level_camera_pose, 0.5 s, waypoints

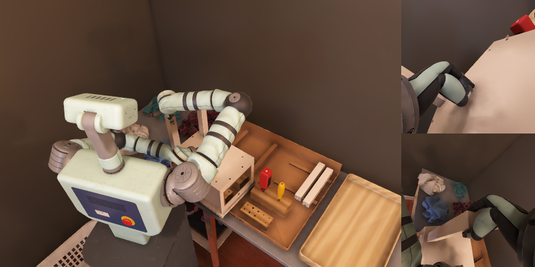R -223 901 1044, -3 100 2, -15 -3 99, 28, tips -2 18 102, 17 55 105, 6 62 106. L -54 1130 1019, 34 90 26, -71 43 -56, 0, tips 18 -37 68, 14 -42 105, 5 -37 62. Base. Camera 1373, -6 69 72, 100 9 0
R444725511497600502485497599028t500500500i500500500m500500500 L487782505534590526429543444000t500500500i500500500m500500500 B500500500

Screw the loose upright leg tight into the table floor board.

R445725511497600502487497599048t509489501i501514500m500512500 L487783505534591526429542444000i499495500m500500501 B500501500
